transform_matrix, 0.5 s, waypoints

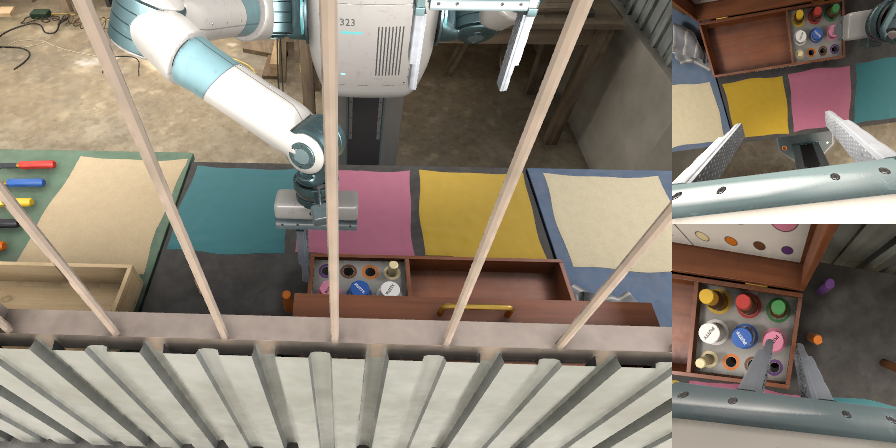R 687 -96 94, 21 0 -98, 0 -100 0, 34. L 509 119 375, 0 0 -100, 0 -100 0, 128. Base. Camera 1144 -45 784, -64 -3 -77, -3 100 -1
right matrix: 0.978 -0.004 0.208 0.687 -0.005 -1.000 0.000 -0.096 0.208 -0.001 -0.978 0.094; gripper: 0.034
left matrix: 1.000 0.001 -0.002 0.509 0.001 -1.000 -0.001 0.119 -0.002 0.001 -1.000 0.375; gripper: 0.128
base: 0.000 0.000 0.000

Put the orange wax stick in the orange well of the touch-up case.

right matrix: 0.977 0.003 0.213 0.708 0.004 -1.000 -0.002 -0.156 0.213 0.003 -0.977 0.057
left matrix: 1.000 0.001 -0.001 0.509 0.001 -1.000 -0.001 0.119 -0.001 0.001 -1.000 0.375
base: 0.001 0.000 -0.001
